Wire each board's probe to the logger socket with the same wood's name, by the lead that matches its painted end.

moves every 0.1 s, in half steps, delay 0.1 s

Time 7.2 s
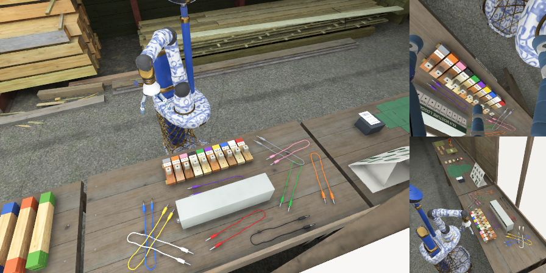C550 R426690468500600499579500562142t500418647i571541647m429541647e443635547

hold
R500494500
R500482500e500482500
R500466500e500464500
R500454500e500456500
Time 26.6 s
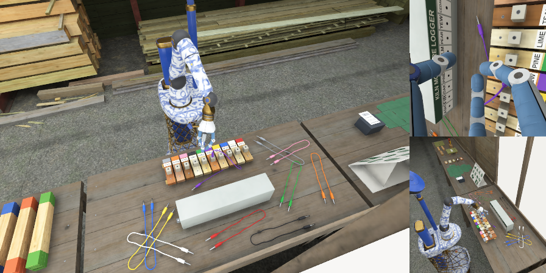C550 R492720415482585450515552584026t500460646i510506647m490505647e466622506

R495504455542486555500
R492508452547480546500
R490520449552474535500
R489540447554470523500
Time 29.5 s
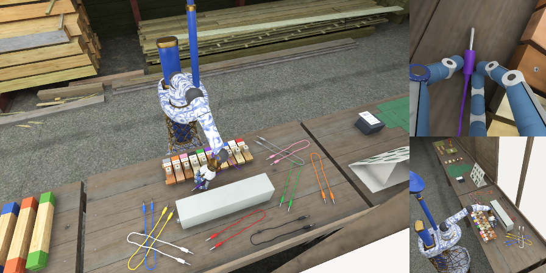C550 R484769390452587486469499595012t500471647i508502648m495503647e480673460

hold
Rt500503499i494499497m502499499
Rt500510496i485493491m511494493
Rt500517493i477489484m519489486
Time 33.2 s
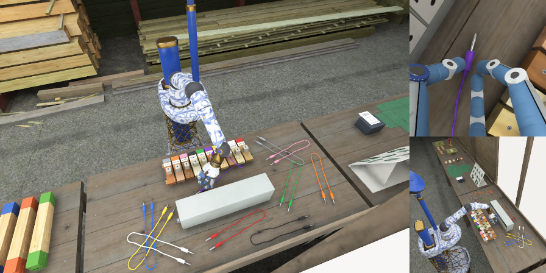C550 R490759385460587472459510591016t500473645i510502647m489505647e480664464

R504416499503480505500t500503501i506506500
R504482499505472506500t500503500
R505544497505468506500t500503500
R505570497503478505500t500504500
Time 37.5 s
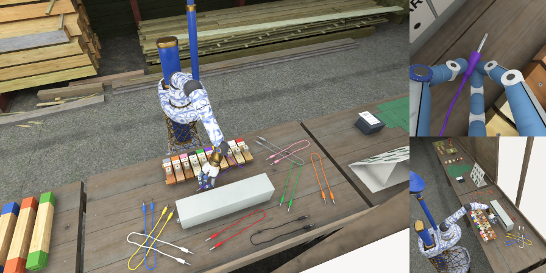C550 R490759385462587467443506582006t500476645i507501648m498500645e478662464

R490388499486480498500t500515493i475489482m519490486
R487406500477466499500t500513494i477490484m517491488
R485430502472458502500t500512495i478491485m516492489
R485456502472452504500
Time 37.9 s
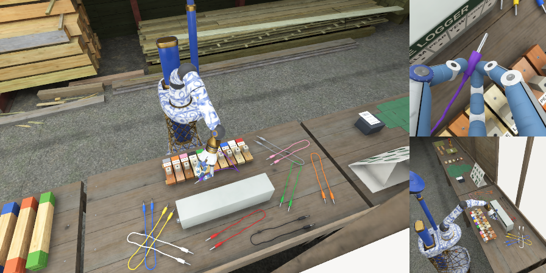C550 R488735384469583453431515571006t500477646i507501648m497500645e472644475

R485476500475450507500
R485490500482450511500
R484498499489448515500t500514494i476489483m518491487
R484502499496448520500t500512495i478490485m516492489
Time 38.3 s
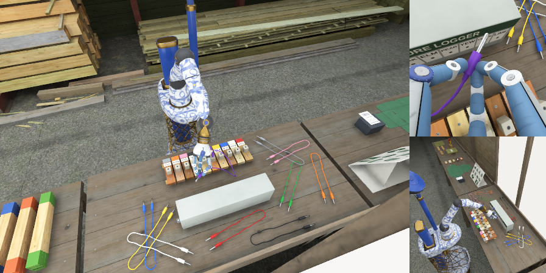C550 R485728384487571430410521538006t500476646i507501648m497500645e470633486

R484504499502450521500
R485504495509456517500t500514494i476489483m518491487e509500505
R485502493512464514500t500516493i474488481m520490485
R492500493515466513500t500517492i472487479m522489483e559518505
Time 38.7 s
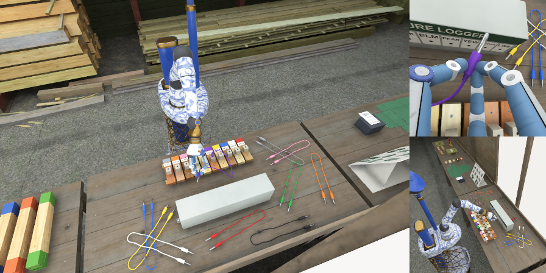C550 R482729383503571430400507502006t500477646i507501648m497500645e469632488

R487518494525464514500t500515494i475489482m519490486e547530483
R481540494531466514500t500513495i477490484m517491488
R481572492526474510500t500514494i475489482m519490486
R486596492517484505500t500512495i479491486m516492489
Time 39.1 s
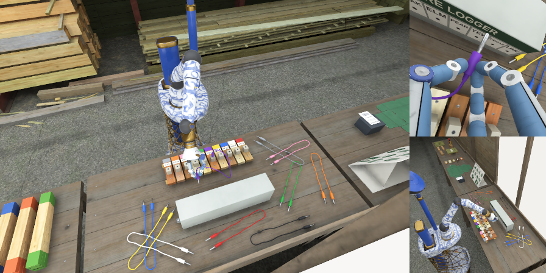C550 R480734382513583445403499476006t500477646i507501648m497500645e479638484

R492594485i477490484m517492488
R499576481t500515493i475489482m519490486
R503554482t500517493i473488480m521489484
R505534485t500517492i472487479m522489483
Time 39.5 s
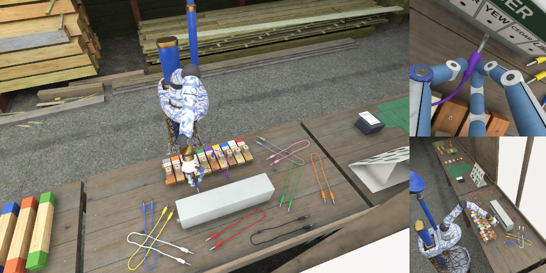C550 R478753379514587453405498469006t500476646i507501648m497500645e477649472

R501516490t500515494i475489482m519490486
Rt500511495i479491485m515492489
hold
hold
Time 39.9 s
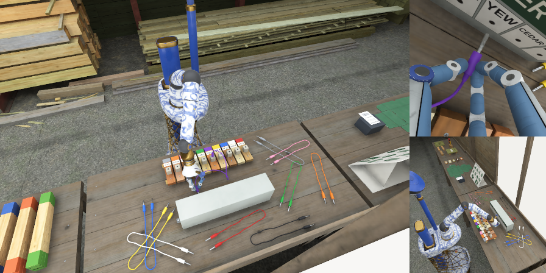C550 R478758377514587452405498469006t500477646i507501648m497500645e477653469

Ri479491486
R501500498500498500500
R504496493500496500500
R506492487500494500500
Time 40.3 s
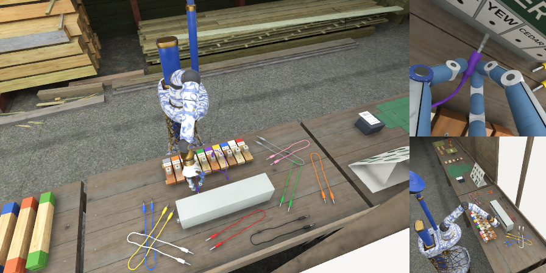C550 R479758377514587452405498468006t500476646i507501648m497500645e477653469

R507492483
R505496485
R503498489
R500500492
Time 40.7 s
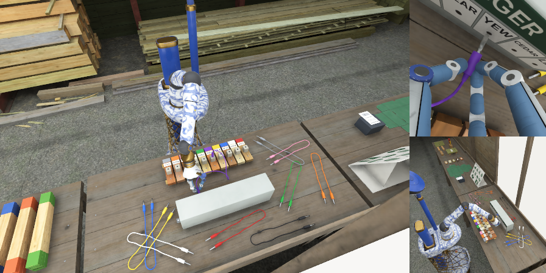C550 R480757374516587453406498466006t500476646i507501648m497500645e478655468

hold
R501500498
hold
hold
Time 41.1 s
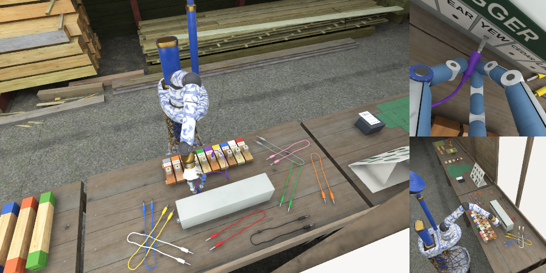C550 R480757372516587453406498466006t500476646i507501648m497500645e478656468

R502498492t500515493i476489482m519491486
R505498485t500521489i469485474m525487478
R508500481t500522489i468485473m526486477
R506500481
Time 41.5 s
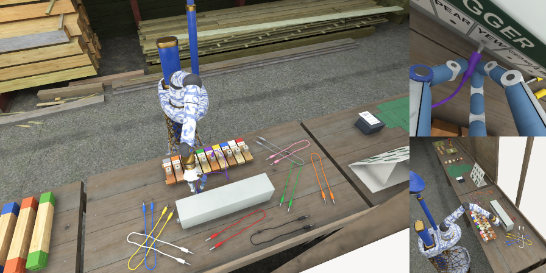C550 R481757370516587453406498466005t500477645i507501648m497500645e478657467

R506500481t500524487i465483468m529484473
R506500481498500499500t500527485i462481463m532483468
R508500480t500530482i460480458m535481463
R508500481
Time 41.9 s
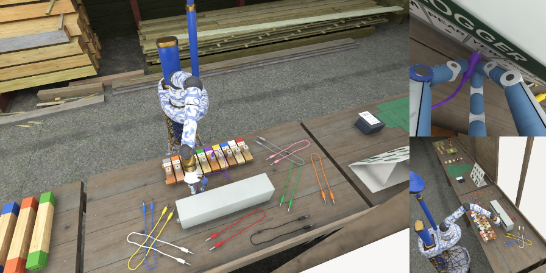C550 R482757367516587453406498466005t500477645i506500647m497500645e479660466

R504500487t500529483
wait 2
R503500490
hold
R501500496
